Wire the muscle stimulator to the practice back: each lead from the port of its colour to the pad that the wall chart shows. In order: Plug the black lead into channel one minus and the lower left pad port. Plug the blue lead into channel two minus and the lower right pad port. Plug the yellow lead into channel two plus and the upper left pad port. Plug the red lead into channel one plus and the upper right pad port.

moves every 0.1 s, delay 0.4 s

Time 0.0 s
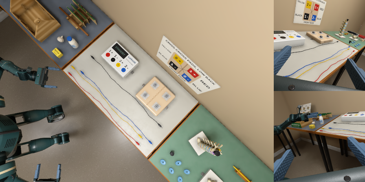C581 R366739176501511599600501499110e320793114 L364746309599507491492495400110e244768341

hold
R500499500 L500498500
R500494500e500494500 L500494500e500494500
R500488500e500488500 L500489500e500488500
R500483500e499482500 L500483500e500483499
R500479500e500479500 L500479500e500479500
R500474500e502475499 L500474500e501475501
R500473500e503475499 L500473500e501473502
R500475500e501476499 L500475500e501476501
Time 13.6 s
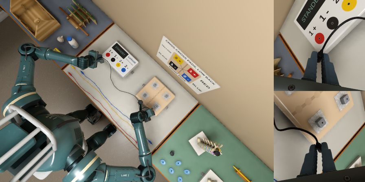C581 R523765255551585517579447530011e508717172 L432761353532581549482556419010e342707339

R482491528523502515500 L516496494484501477500
R483493526522501517500 L514497494483502479500
R485495523521501519500 L512498494483503482500e491497498
R486497520519500520500 L510498495482504484500e495496499
R489498516516499519500 L508499496485504487500e497496500
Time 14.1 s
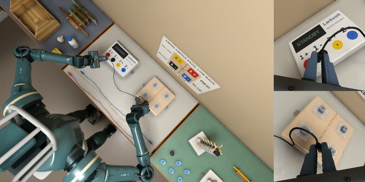C581 R512757272539578550589455501011e506721172 L443756348567566533508538408010e333710336

R491499513513498517500 L505500498488503491500
R494500509510498514500 L503500499492502494500
R497501505506499509500 L502499500496501497500
R499500502
hold
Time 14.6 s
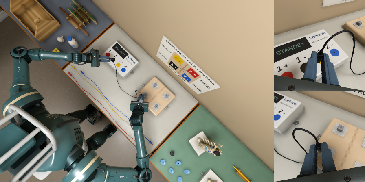C581 R505755283515565574599488490011e503725168 L449755346585551512510507401010e329709334

L500501499500500500500
hold
hold
hold
hold
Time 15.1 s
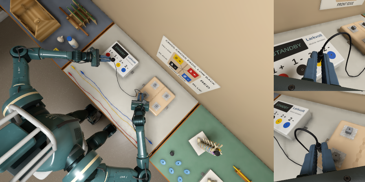C581 R504755285507561579600500491011e503726167 L449755346587548508509501400010e329708335

R508502501 L501502508499500500500
R517506502 L501505516
R523513502 L501511523
R523519502 L501518524e512499504
R517525502 L501524518
R509528501e498505503 L500528509
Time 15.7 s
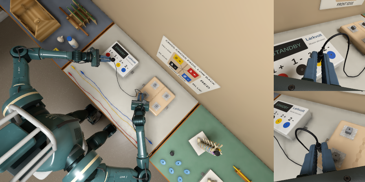C581 R505755285507561579600500491011e503726167 L449755346587548507508500400010e330708335

R503524500 L499523504
R501515499 L499515502500500500500
R500507500 L500507500
R500503500
hold
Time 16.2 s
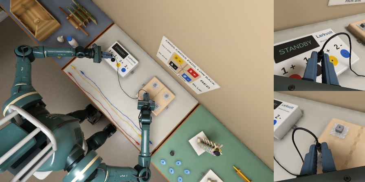C581 R514766286507561579600500491011e502727168 L450765356587548507509499400010e335710336

hold
hold
hold
R497501500 L500502496
R494503500499500501500 L501504494
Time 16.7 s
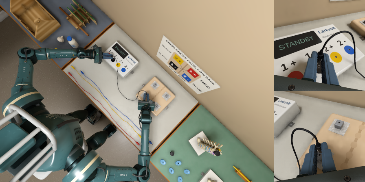C581 R514770286507561579600500491011e502728169 L450769356587548507509500400010e335714335

R495505500 L501505495
R498506500 L501506498
R499507500 L499508499
R499507500 L499508500
R500509499 L499509500
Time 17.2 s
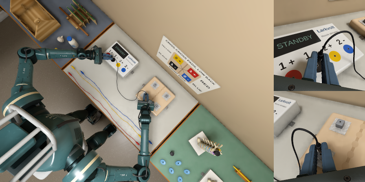C581 R513770286507561579600500491011e502729169 L450770355587548507509500400010e335713335

R500511499 L500509500
R499510499 L499509500
hold
R499504499499499500500
hold
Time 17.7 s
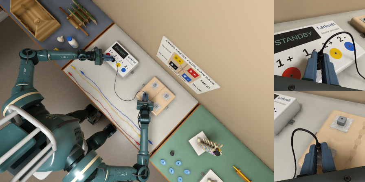C581 R513773286507561579600500491011e501730169 L450773355587548508509500400010e336716334

hold
R499507499 L498506500
R499510499 L498509500
R499512499 L498512499
R499514499 L498514499
